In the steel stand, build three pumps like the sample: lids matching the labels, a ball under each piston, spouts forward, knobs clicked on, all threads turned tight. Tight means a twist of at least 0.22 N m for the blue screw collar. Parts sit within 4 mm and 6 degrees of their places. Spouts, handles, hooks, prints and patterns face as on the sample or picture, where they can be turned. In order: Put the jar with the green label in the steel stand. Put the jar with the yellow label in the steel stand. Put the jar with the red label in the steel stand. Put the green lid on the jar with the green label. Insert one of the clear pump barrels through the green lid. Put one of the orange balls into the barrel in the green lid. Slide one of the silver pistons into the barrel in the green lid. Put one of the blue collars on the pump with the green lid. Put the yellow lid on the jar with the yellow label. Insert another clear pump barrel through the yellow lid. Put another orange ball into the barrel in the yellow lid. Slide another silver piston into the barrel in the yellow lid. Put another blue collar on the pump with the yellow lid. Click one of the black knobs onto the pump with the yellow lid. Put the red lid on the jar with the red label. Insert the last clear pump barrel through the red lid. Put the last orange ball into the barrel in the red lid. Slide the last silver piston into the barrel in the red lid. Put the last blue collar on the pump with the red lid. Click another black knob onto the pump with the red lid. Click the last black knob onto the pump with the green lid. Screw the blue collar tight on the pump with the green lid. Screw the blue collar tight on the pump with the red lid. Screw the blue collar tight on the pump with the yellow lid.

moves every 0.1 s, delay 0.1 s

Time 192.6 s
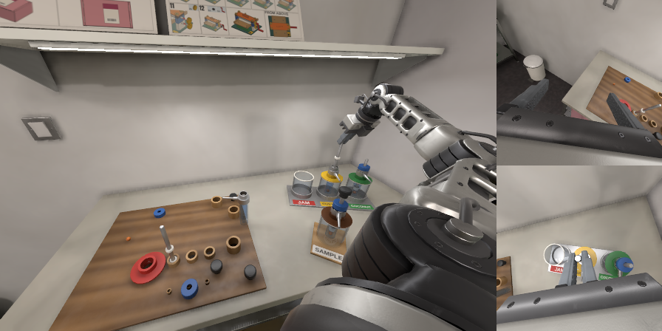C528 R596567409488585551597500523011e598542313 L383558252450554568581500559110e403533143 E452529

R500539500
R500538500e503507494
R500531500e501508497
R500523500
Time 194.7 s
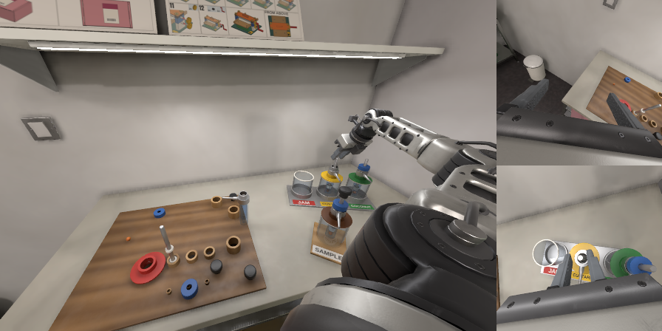C529 R596582408487585551597500524028e600544309 L383558252450554568581500559110e403533143 E452529

R461493484498495499500
R452499481498494499500e504501492
R450503480498493499500e503503494
R450506479498493499500e501502498
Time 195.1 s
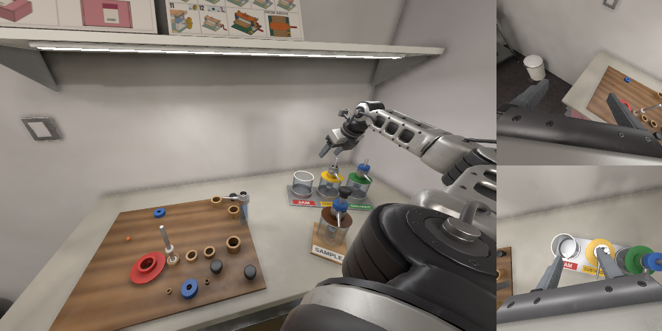C529 R584577404486586549596499529063e602543306 L383558252450554568581500559110e403533143 E452529

R451508478498494499500
R451508477498494499500
R451509476498493499500
R451509476499493499500
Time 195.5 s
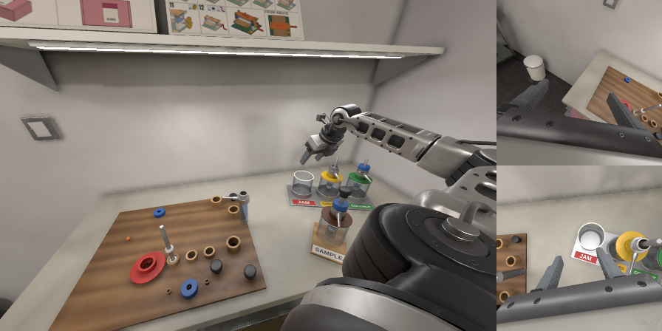C529 R559580393483588544592498539063e602543306 L383557252450554568581500559110e403533143 E452529

R452510475499493499500e496500508
R453510473498493500500e495501510
R455509472498493500500e493500512
R455509471498493499500e492499514
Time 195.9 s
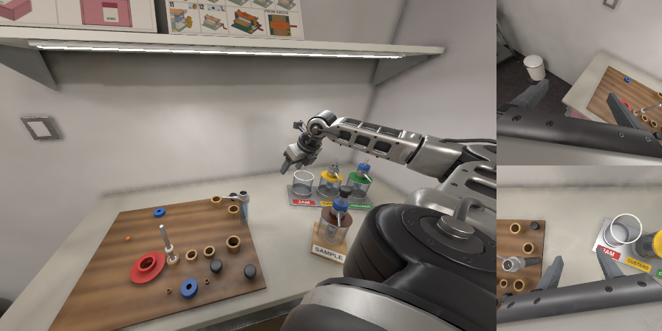C529 R538584382480589541587497548063e600542309 L383557252450554568581500559110e403533143 E452529

R456510470499493499500e489500516
R456510468499493500500e487500517
R458510467498493500500e485500519
R459510466498493499500
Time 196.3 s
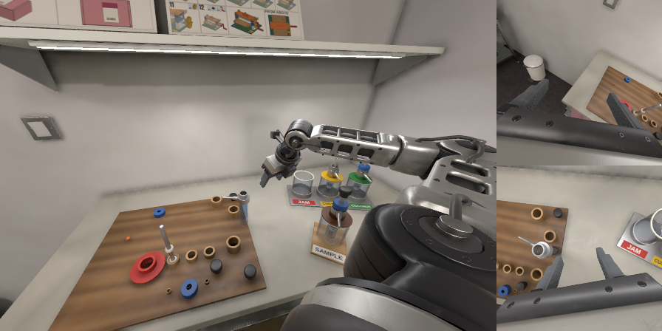C529 R519588369477590537582497557063e596542315 L383557252450554568581500559110e403533143 E452529

R460510464499493499500
R461510463499493500500
R462509462499493500500
R463510461499494500500
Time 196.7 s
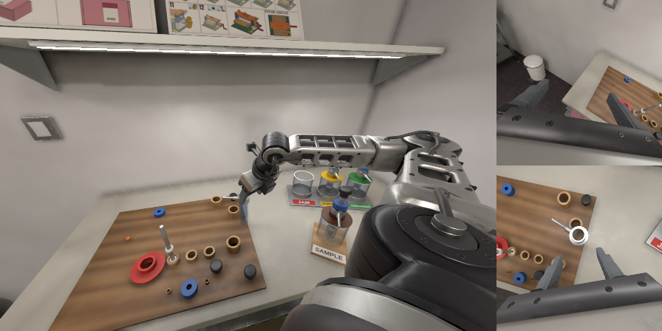C529 R501593353474591533576498565063e587542325 L383557252450554568581500559110e403533143 E452529

R463511461499494500500
R465512460499493500500e459503524
R466513460499493500500
R467515460499493500500
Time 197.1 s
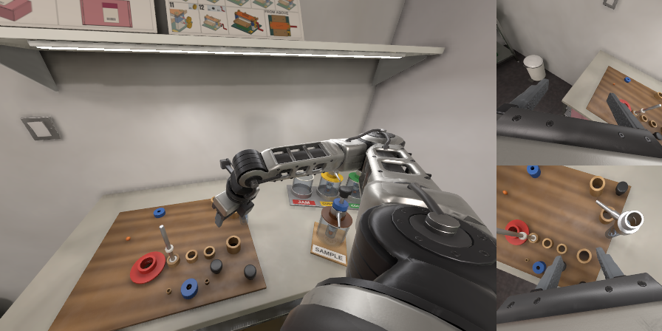C529 R485597336472591529569498573063e571544336 L383557252450554568581500559110e403533143 E452529

R468519460498493500500
R469522461499493500500
R471525463499493500500e449515506
R476530468499493500500
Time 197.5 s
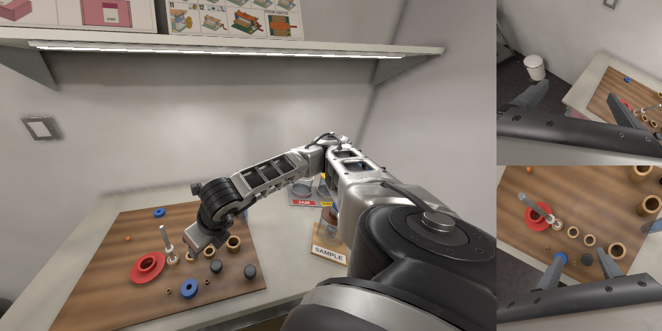C529 R471605319469592525561499579063e549549343 L383557252450554568581500559110e403533143 E452529

R482533475499494500500
R489530484499495500500
R495523493
R498513498500498501500
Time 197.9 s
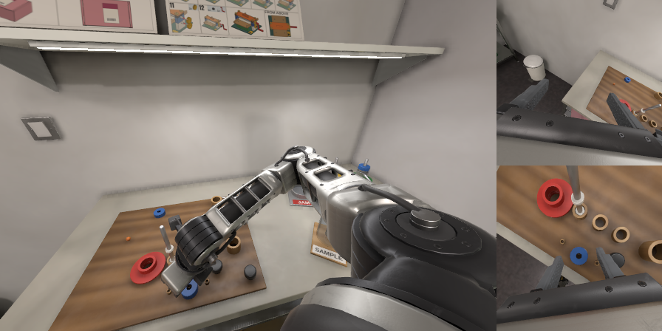C529 R463619307468592521554500584063e534557342 L383558252450554568581500559110e403533143 E452529

hold
hold
hold
R500507500
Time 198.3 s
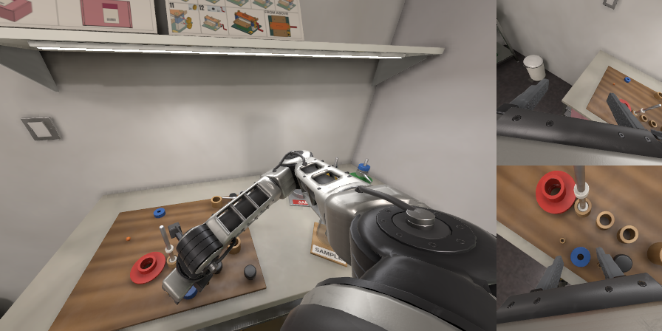C529 R462622307467592521552500585063e534559342 L383558252450554568581500559110e403533143 E452529

R500515500
R500517500
R500514500
R500509499
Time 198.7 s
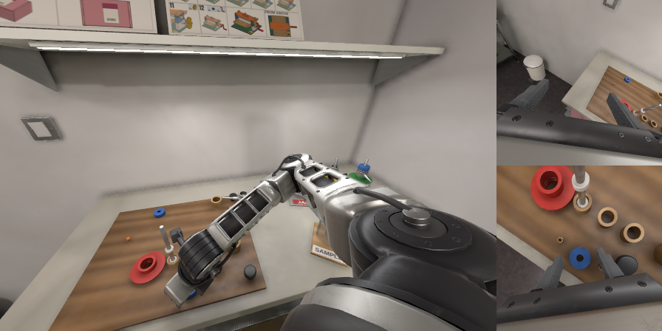C529 R462627307467592521552500585063e534561341 L383558252450554568581500559110e403533143 E452529

R500503500e499498501
hold
R500499500500500500460
R500500500500500500460
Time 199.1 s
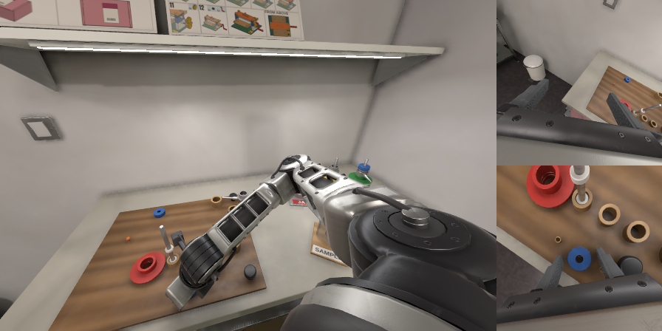C529 R462629307466592520552500585063e534562341 L383558252450554568581500559110e403533143 E452529

R500500500500500500460
R500500500500500500490
R500500500500500500490
R500500500500500500490
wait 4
R500486501500501500500
R502471503500502500500
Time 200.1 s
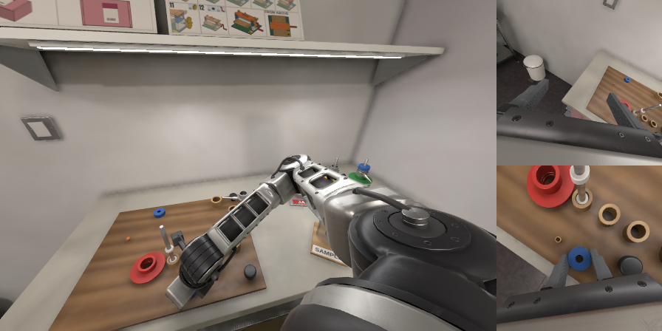C529 R462629307466592520552500585041e534562341 L383557252450554568581500559110e403533143 E452529

R507459509500504500500
R513454517500506500500
R519456525500507499500
R524462532500507499500e540474499
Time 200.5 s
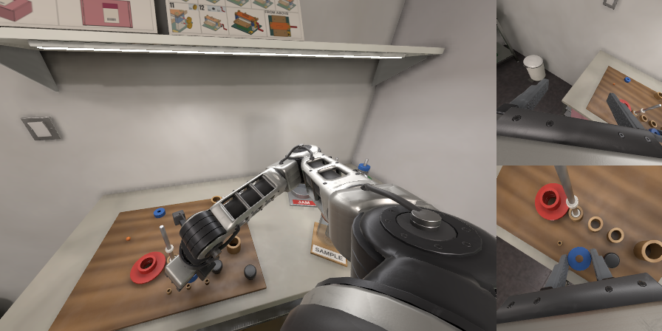C529 R464616310467592522556500583041e539554343 L383557252450554568581500559110e403533143 E452529

R528468537500507500500e549476494
R531473539500507500500
R532477540500506500500
R534481541500507500500
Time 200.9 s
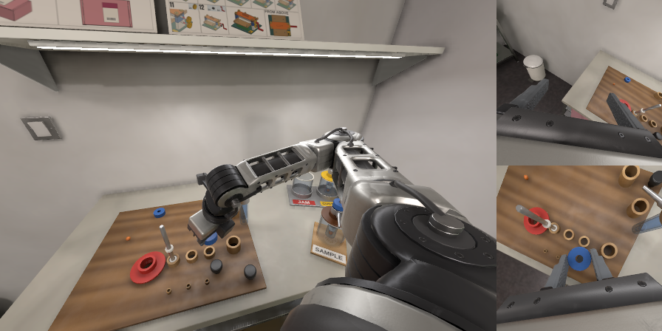C529 R477598326470592525565500576041e560544340 L383557252450554568581500559110e403533143 E452529

R535483542500507500500
R536485542501507500500
R537487541501507500500
R539488540500507499500
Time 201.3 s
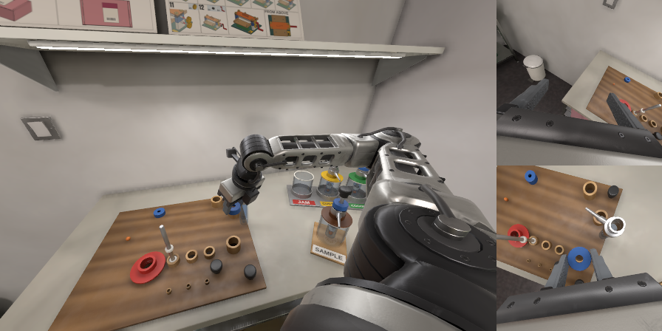C529 R492590344472592528573501569041e579542331 L383557252450554568581500559110e403533143 E452529

R540488539500507499500
R541488538500507500500
R542487537501506500500
R543488536501506500500e515502485
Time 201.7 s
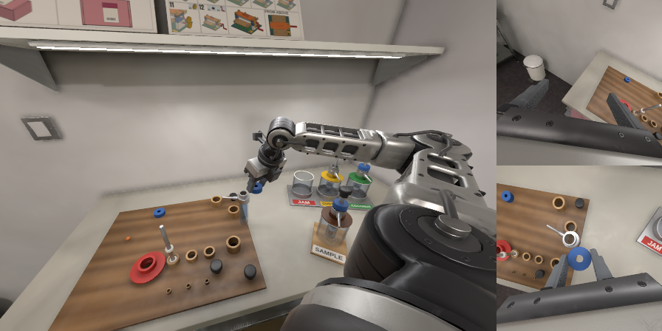C529 R510585361476592531579501561041e591541321 L383557252450554568581500559110e403533143 E452529

R544488534500507500500e513503486
R545488532500507500500e509502487
R546488531500507499500e507502490
R547488529500507499500e505502493
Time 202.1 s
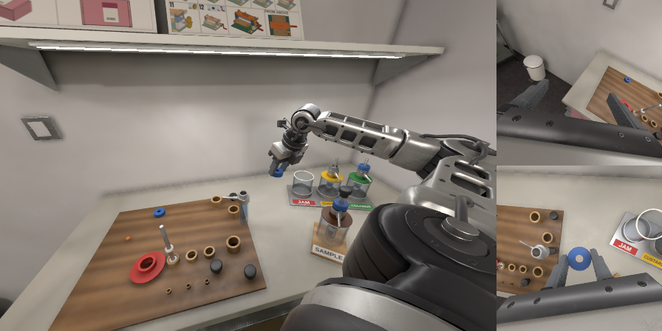C529 R529580376479592533585501553041e597542314 L383557252450554568581500559110e403533143 E452529

R547488528501507500500e504502494
R548487527501507500500
R550488526500507500500
R551489525500507499500
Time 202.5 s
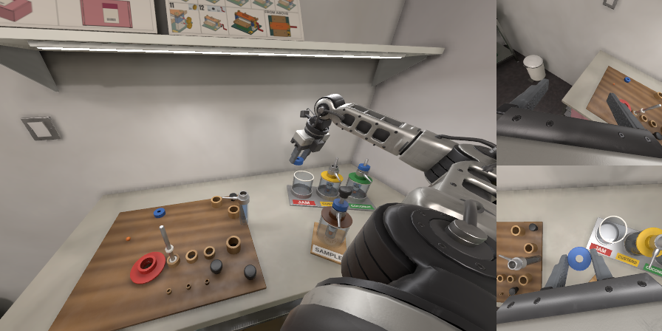C529 R550574388482592535590501544041e598543312 L383558252450554568581500559110e403533143 E452529

R551491524500507499500
R551492523500507499500
R551494522501507500500e495500508
R551498522501507500500e492501510
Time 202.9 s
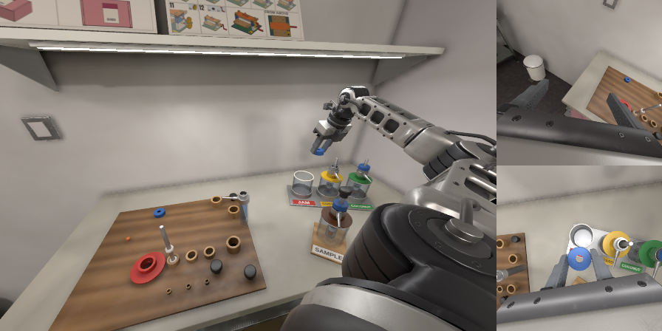C529 R572570399486592536594501534041e598542313 L383558252450554568581500559110e403533143 E452529

R549505520501506499500
R543513518500506499500
R528518512500505499500
R512519506501503499500
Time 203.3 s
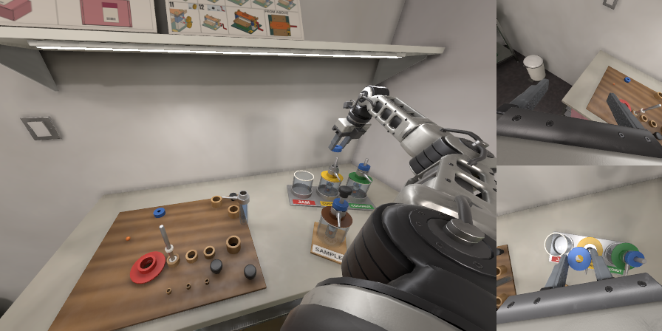C529 R593572407489592537597501526041e594541318 L383557252450554568581500559110e403533143 E452529

R503512502
hold
hold
hold
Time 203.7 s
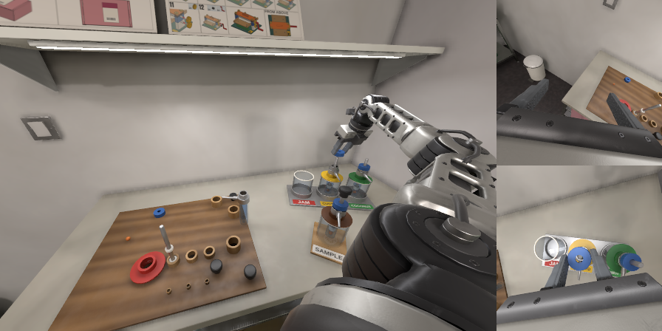C529 R597577409491592538597500523041e594542317 L383557252450554568581500559110e403533143 E452529

R499505500
R499509500
R500510500
R500508500
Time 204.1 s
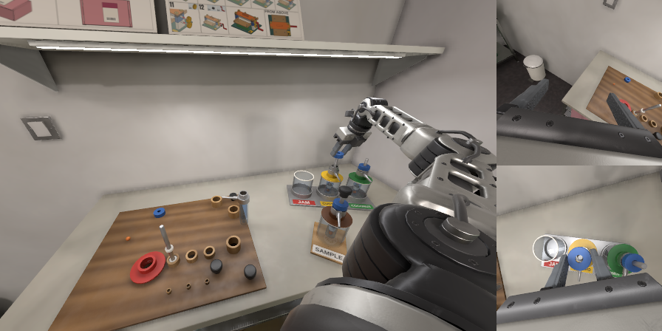C529 R596580409491592538597500523041e594542317 L383557252450554568581500559110e403533143 E452529

R500505500
hold
hold
hold
R500509500
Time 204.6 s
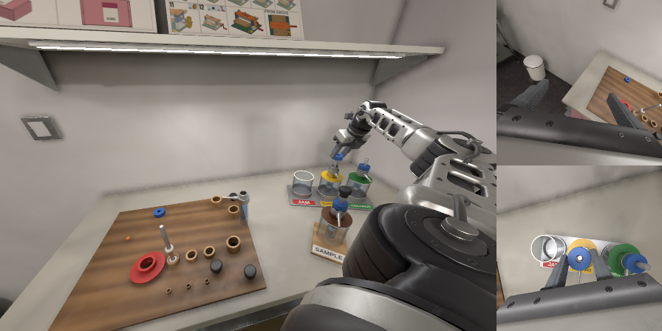C529 R596582409491592538597500523041e595542317 L383557252450554568581500559110e403533143 E452529

R500518500
R500521500
R500520500
R500515500
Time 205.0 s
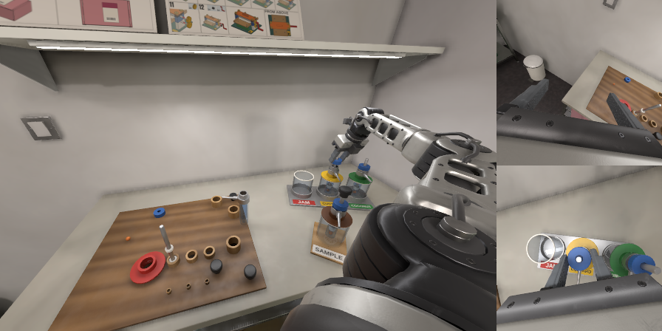C529 R596588409491592538597500523041e595542316 L383557252450554568581500559110e403533143 E452529

R500510500
R500505499
R500502499
R501501500499500500500
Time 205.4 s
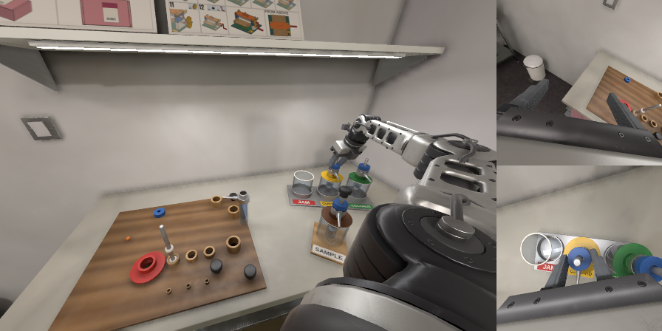C529 R596592409491592539597500523041e596542316 L383557252450554568581500559110e403533143 E452529

hold
R500501500
R500501500500500500518
hold
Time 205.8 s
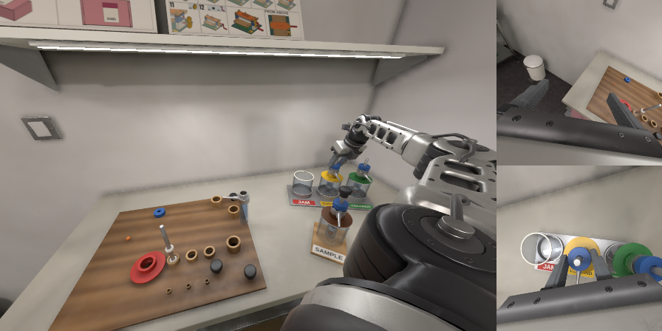C529 R596592409491592538597500523041e595542316 L383557252450554568581500559110e403533143 E452529

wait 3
R500500500
hold
hold
R500488500
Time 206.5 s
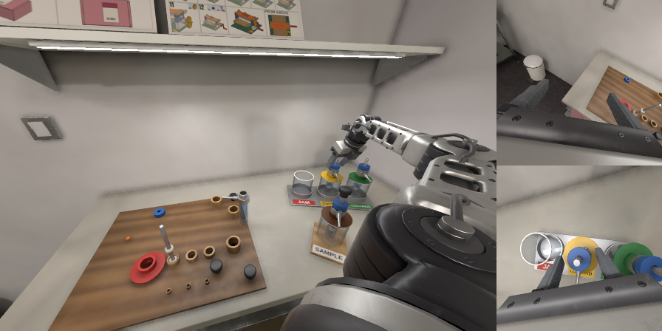C529 R596593409490592538597501523059e595542316 L383557252450554568581500559110e403533143 E452529

R500474500
R498465500e498500504
R493463499499500500496e496501505
R479472499
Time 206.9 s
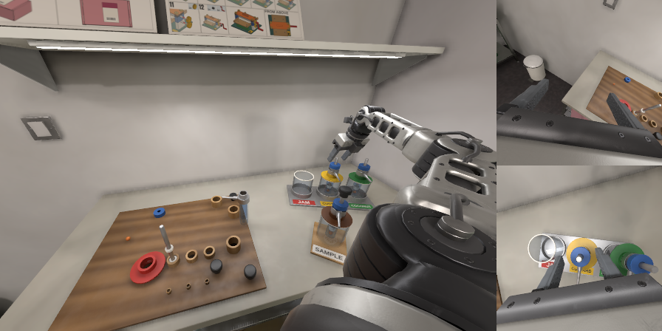C528 R596583409490592538597501523059e595542316 L383557252450554568581500559110e403533143 E452529

R464486497
R453499496
R448507495
R446514495500500500500
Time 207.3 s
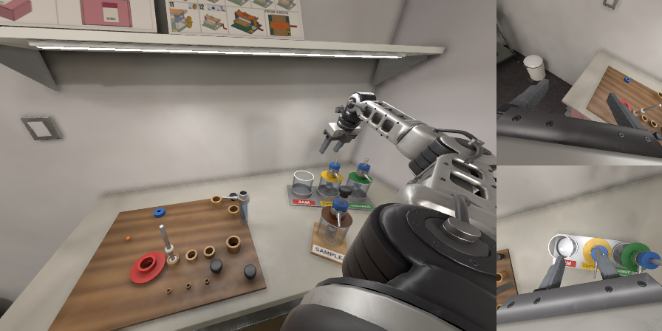C529 R582576407491592538597500523055e594542317 L383557252450554568581500559110e403533143 E452529

R447517495
R447518495
R448519495
R448520495
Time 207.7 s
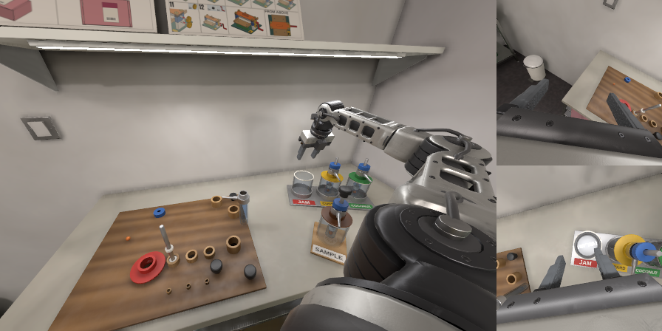C529 R559582405491592538597500523055e593541319 L383557252450554568581500559110e403533143 E452529

R448520495
R448520495
R449520495
R449521495
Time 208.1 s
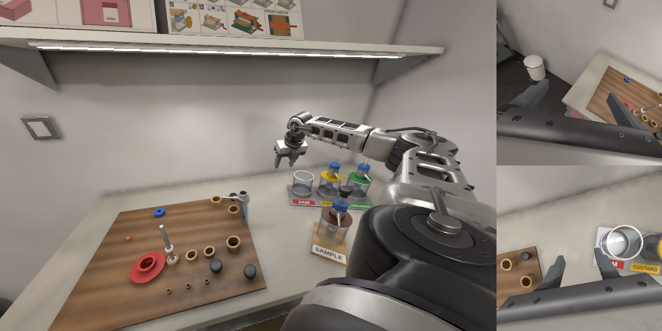C529 R536591403491592538597500523055e586542326 L383557252450554568581500559110e403533143 E452529

R449521496
R449521496e470503520
R449522496e467501519
R450522495
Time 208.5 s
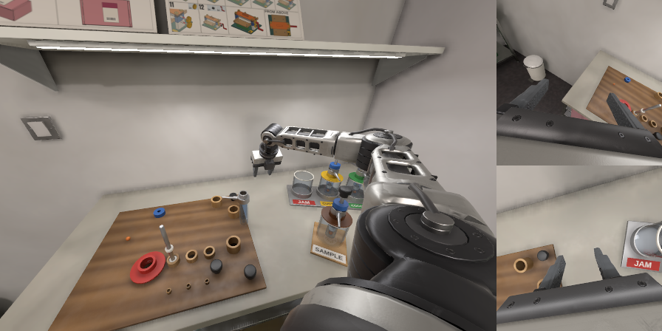C529 R514601401491592538597500523055e574544334 L383557252450554568581500559110e403533143 E452529

R451524495
R455526496
R460526497
R472524497
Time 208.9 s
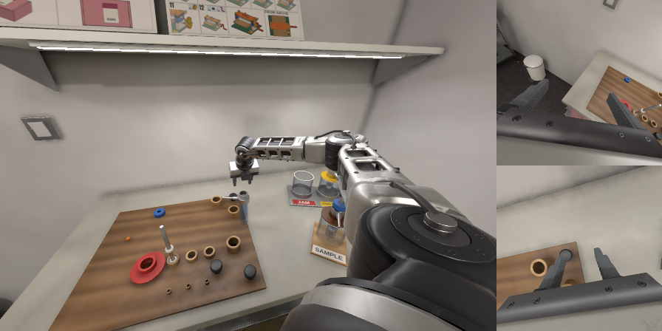C529 R495610399491592538597500523055e557547341 L383558252450554568581500559110e403533143 E452529

R484519498
R494510499
hold
hold
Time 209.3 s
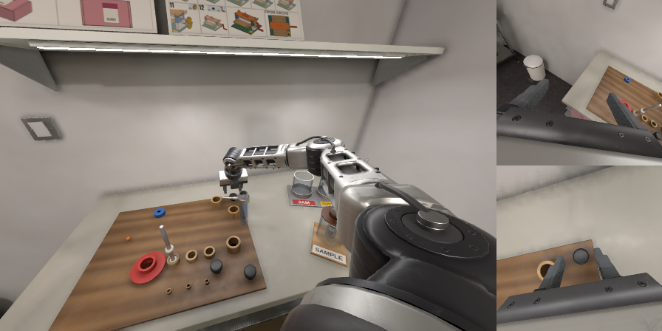C529 R484619398491592538597500523055e549550342 L383557252450554568581500559110e403533143 E452529

hold
R500500500
R500505500
R500513500
R500518501
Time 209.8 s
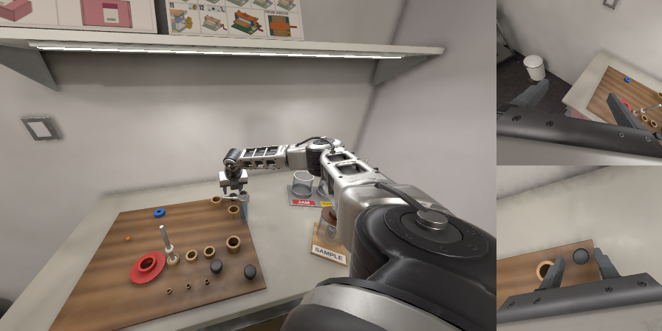C529 R484621398491592538597500523055e549551342 L383557252450554568581500559110e403533143 E452529

R501517501
R501512500
R500505500
hold
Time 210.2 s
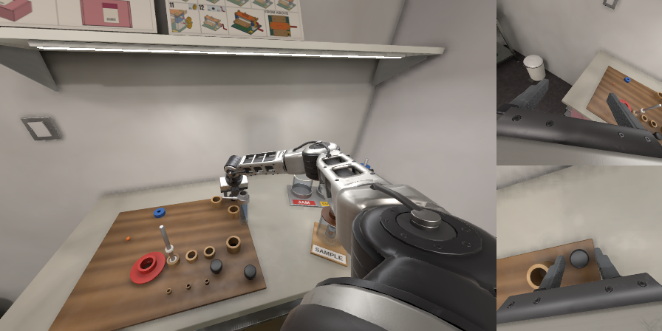C529 R484627399491592538597500523055e548553342 L383557252450554568581500559110e403533143 E452529

hold
R500500500500500500460
R500500500500500500460
R500500500500500500460
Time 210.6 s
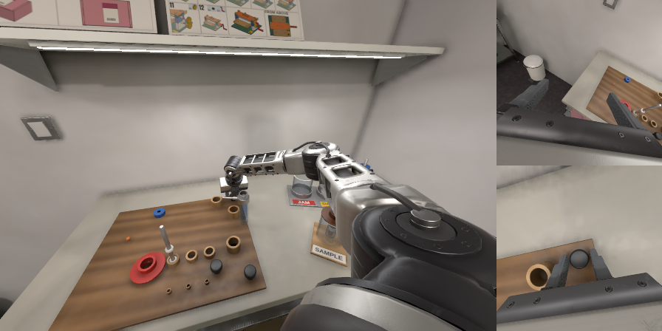C529 R484627399491592538597500523034e548553342 L383557252450554568581500559110e403533143 E452529

hold
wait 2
R501492500
R504483500
R517478502
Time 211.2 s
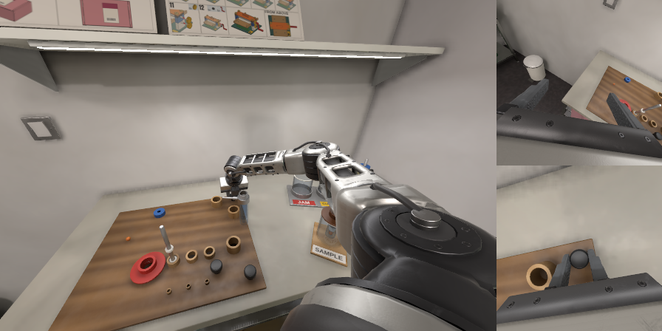C529 R485626399491592538597500523033e548553342 L383557252450554568581500559110e403533143 E452529

R531477503
R540476504
R544475504
R546475504
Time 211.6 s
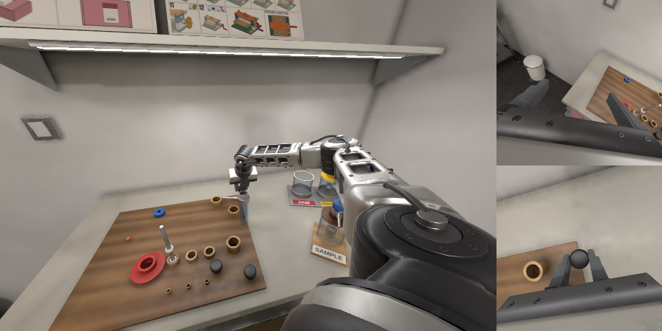C529 R496616400491592538597500523033e560548340 L383557252450554568581500559110e403533143 E452529

R547476504
R548476505
R547477505
R547477504
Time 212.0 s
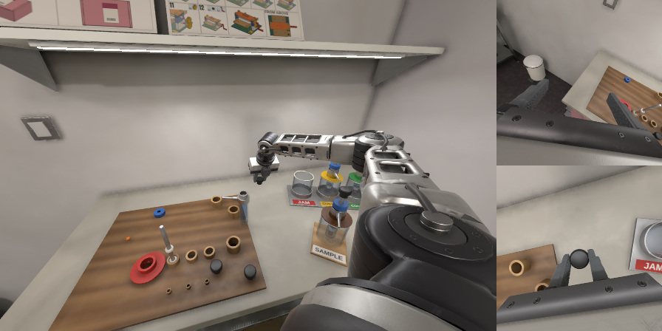C529 R517605402490592538597501523033e575544333 L383557252450554568581500559110e403533143 E452529

R547477504
R548477505
R548477505
R547477504
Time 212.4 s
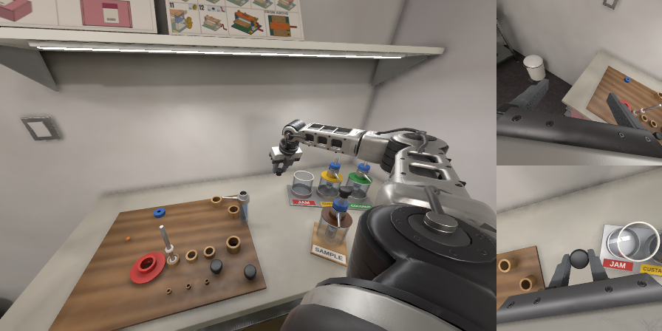C529 R537595403491592538597500523033e586542325 L383557252450554568581500559110e403533143 E452529

R547477504
R548478505e512502488
R548478505e509503491
R548479505e507502493
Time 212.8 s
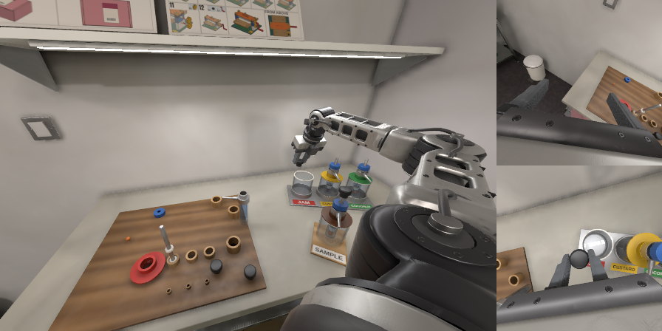C528 R558585405490592538597501523033e593541319 L383557252450554568581500559110e403533143 E452529

R548479504e503500496
R548481504e501500499
R548483505
R545488505
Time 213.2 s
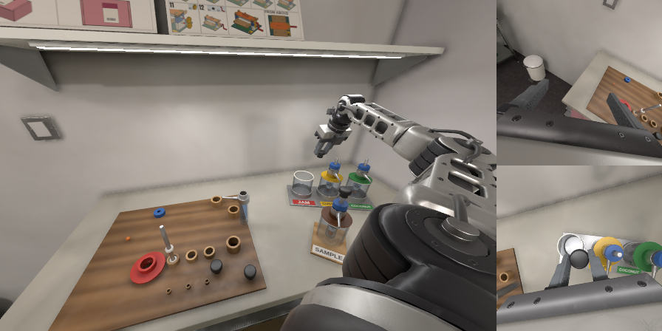C529 R579576407490592537597501523033e594542317 L383557252450554568581500559110e403533143 E452529

R539494504
R525503503
R511510501
R503508500
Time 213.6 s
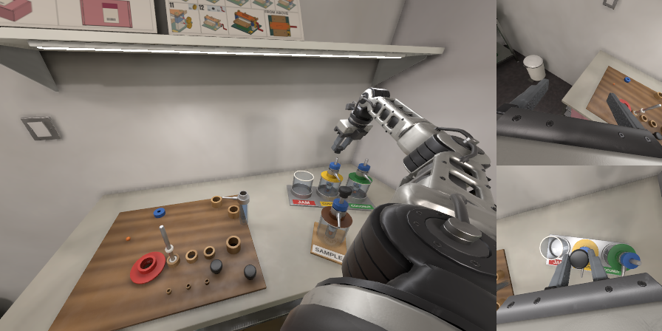C529 R595573409490592538597501523033e593541319 L383557252450554568581500559110e403533143 E452529

R501503500
hold
hold
R499503500
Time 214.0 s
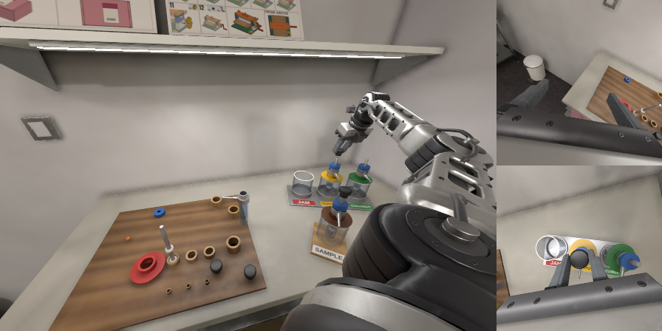C529 R596576409491592538597500523033e593541318 L383557252450554568581500559110e403533143 E452529

R499507500
R500508500
R500508499
R500509500
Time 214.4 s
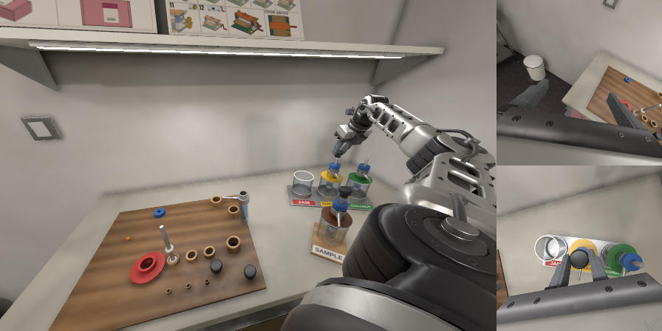C529 R596578409491592538597500523033e594541318 L383557252450554568581500559110e403533143 E452529

R500512500
R500515500
R500517500
R501524502
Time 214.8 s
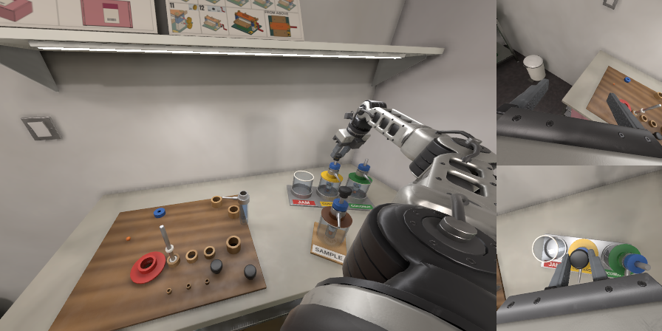C528 R596581409490592539597500523033e595542317 L383558252450554568581500559110e403533143 E452529

R501530503
R501528502
hold
hold
